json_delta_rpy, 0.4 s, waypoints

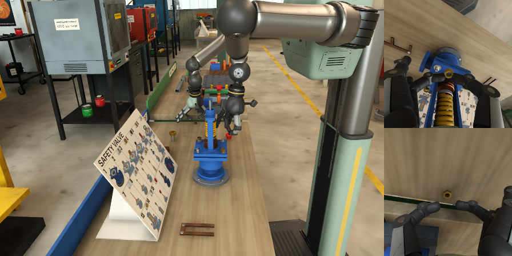R 469 -474 809, 1 -14 -99, 99 12 0, 27, tips 0 -23 129, 23 102 129, 0 21 131, -23 101 131. L 379 58 960, 14 4 -99, -21 98 1, 11, tips 0 16 129, 23 -78 145, 0 -13 130, -23 -82 144. Base. Camera 586 1058 1434, -6 -91 -40, -100 8 -4

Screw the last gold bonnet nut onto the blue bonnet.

{"right": {"position": {"x": 0.5, "y": 1.7, "z": 0.7}, "rotation": {"roll": -0.1, "pitch": 0.0, "yaw": 0.0}, "grip": 0.22, "thumb": {"thumb_x": 0.0, "thumb_y": -0.8, "thumb_z": 0.0}, "index": {"index_x": 0.0, "index_y": -0.7, "index_z": 0.8}, "middle": {"middle_x": 0.0, "middle_y": -0.3, "middle_z": 0.0}, "ring": {"ring_x": 0.0, "ring_y": 2.0, "ring_z": -1.3}}, "left": {"position": {"x": 28.3, "y": -22.3, "z": -12.0}, "rotation": {"roll": -0.6, "pitch": 0.2, "yaw": 5.8}, "grip": 0.00, "thumb": {"thumb_x": 0.0, "thumb_y": -5.5, "thumb_z": -2.9}, "index": {"index_x": 0.0, "index_y": 0.2, "index_z": 0.1}, "middle": {"middle_x": 0.0, "middle_y": 8.3, "middle_z": -4.5}, "ring": {"ring_x": 0.0, "ring_y": 3.8, "ring_z": 1.6}}, "base": {"forward": -0.1, "left": -0.5, "turn_left": 0.0}}
